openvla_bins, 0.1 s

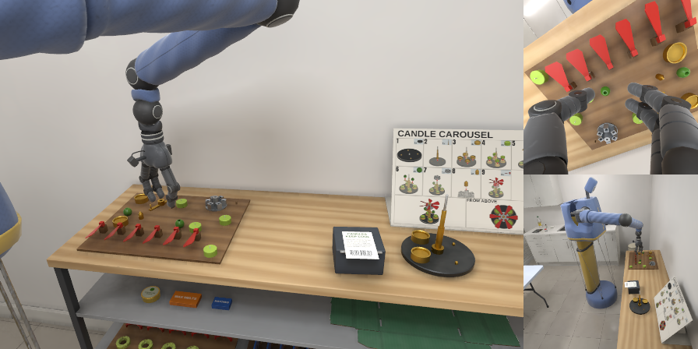R -294 67 1126, 5 91 41, -73 -25 63, 54, tips 0 -39 177, 15 38 178, -15 37 178. Base. Camera 638, -5 -91 -41

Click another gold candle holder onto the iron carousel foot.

108 127 133 128 122 125 90 128 128 128 128 128 128 128 128 128 128 128 128
